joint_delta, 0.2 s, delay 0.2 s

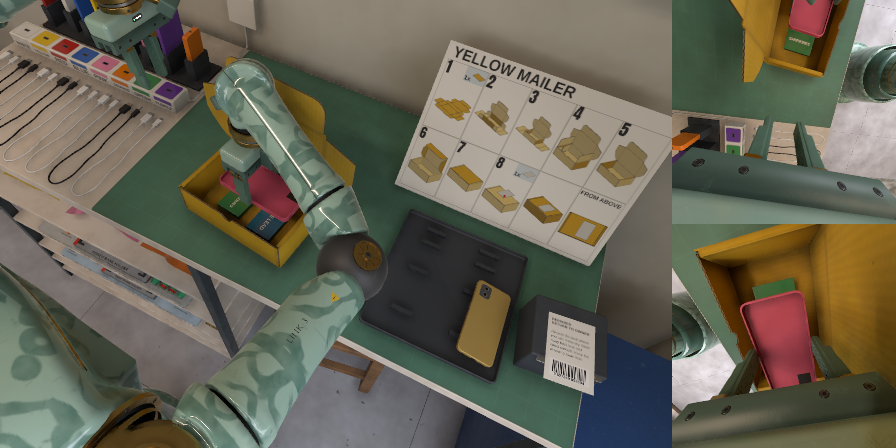R joints 95 10 -69 84 131 -139 35, 541 -20 112, 0 -2 -100, 100 -3 0, 72. L joints 110 38 -69 88 153 -141 18, 554 205 233, 0 -11 -99, -100 1 0, 29. Torso joints 205. Base. Camera 171 -353 747, 49 23 -84, 51 -85 7

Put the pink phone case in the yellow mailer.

R429457507469385542461490 L500500500500501500500500 B500500500
